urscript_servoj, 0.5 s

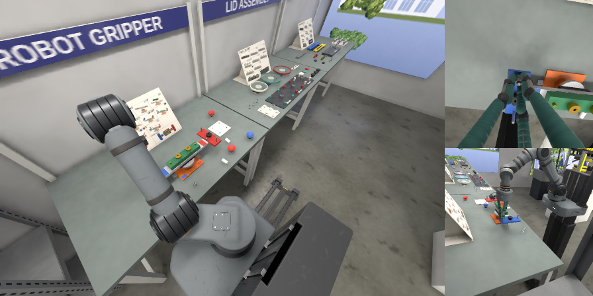R joints -40 45 34 100 -15 54 109, 560 68 128, -1 0 -100, 79 -61 0, 15. Torso joints 814. Base. Camera -7 113 793, 44 -47 -77, -73 -69 0
servoj([-0.7001, 0.7841, 0.5951, 1.7383, -0.2575, 0.9488, 1.8948])
rq_move(226)
set_torso([0.814])
set_base([0.000, 0.000, 0.0000])

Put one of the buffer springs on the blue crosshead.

servoj([-0.7034, 0.7896, 0.6099, 1.7469, -0.2485, 0.9190, 1.8938])
rq_move(203)
